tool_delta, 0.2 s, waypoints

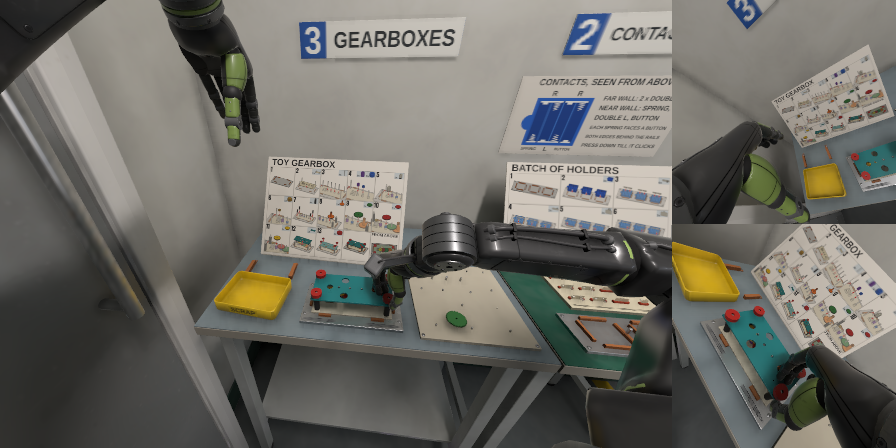R 108 385 368, 2 100 -2, -33 2 94, 30, tips 16 24 124, 24 69 125, 6 69 125, -10 41 66, -22 40 58. L -140 58 390, 0 100 -1, 10 -1 -100, 96, tips 15 12 123, 21 -106 124, 4 -106 125, -13 -107 122, -28 -104 102. Base. Camera 446, 0 50 87, 100 0 0

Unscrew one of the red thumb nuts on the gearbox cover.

R499501499499500552499t500500500i500499500m500500500r500500500l500500501 L500500500 B500500500
